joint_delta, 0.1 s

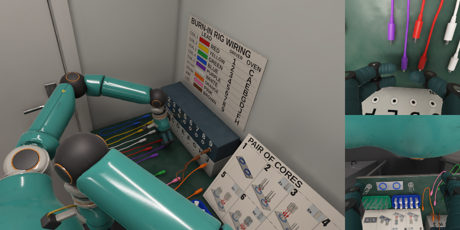R joints 156 56 -54 124 147 -98 26, 197 -63 326, 1 0 -100, 0 100 0, 126, tips 0 -75 146, 12 74 147, -12 74 147. L joints 114 83 -89 94 99 -73 -55, 575 332 50, 13 -3 -99, 1 100 -3, 18, tips 0 18 129, 12 -17 131, -12 -17 130. Torso joints 367. Base. Camera 169 -317 840, 43 63 -64, 85 -52 6

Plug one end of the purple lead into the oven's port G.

L494502499503496506501499t500500500i500500500m500500500
